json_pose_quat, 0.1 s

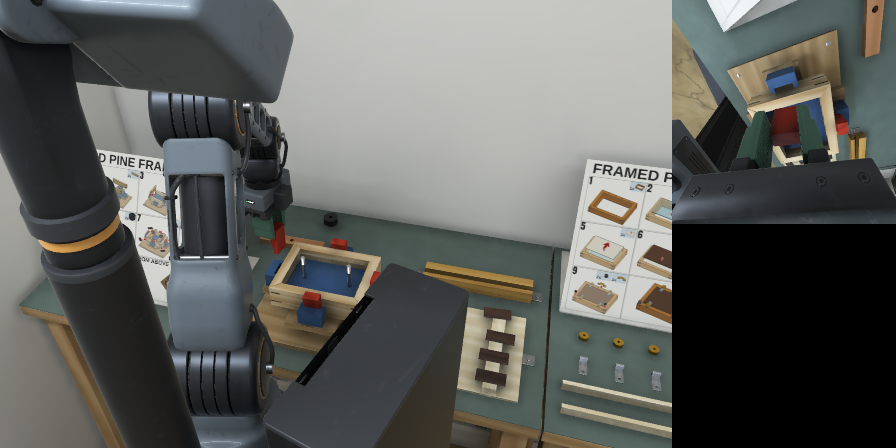R 266 -357 197, 0 0 -100, 11 -99 0, 29. Base. Camera -335 312 882, 44 -65 -61, -85 -53 -4
{"arm": {"position": [0.266, -0.357, 0.197], "rotation": [0.002, 0.999, 0.053, 0.002], "gripper": 0.029}, "base": [0.000, 0.000, 0.000]}

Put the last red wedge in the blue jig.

{"arm": {"position": [0.272, -0.354, 0.171], "rotation": [0.002, 0.994, 0.113, 0.002], "gripper": 0.000}}
